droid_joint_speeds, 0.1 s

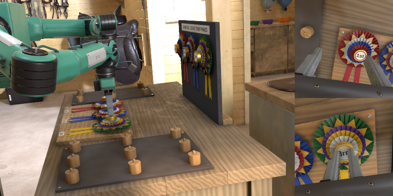R joints 65 61 -75 128 76 -91 66, 442 -268 954, 0 0 -100, -2 -100 0, 16. L joints 84 32 -84 116 -93 95 -96, 482 79 1035, 0 0 -100, -1 -100 0, 80. Torso joints 686. Base. Camera 401 -1429 1281, 14 96 -24, 98 -17 -8

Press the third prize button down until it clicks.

[-0.04, 0.00, -0.02, -0.01, -0.04, 0.03, -0.02, 0.86, 0.00, 0.00, 0.00, 0.00, 0.00, 0.00, 0.00, 0.27, 0.000, 0.000, 0.000, 0.00]
